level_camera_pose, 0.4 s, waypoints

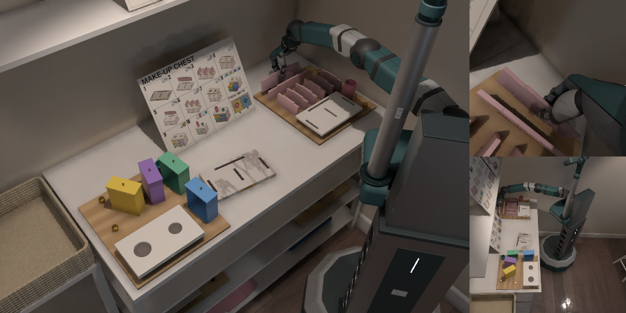R 192 1128 1540, 21 97 -14, -61 24 75, 3, tips 15 37 125, 22 55 126, 4 56 125. Base. Camera 1980, 0 73 69, 100 0 0
R548782635521597486439524575003t500500500i500500500m500500500 B500500500

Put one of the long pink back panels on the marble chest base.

R541767625520597488434523572000t502517494i498487495m500495498
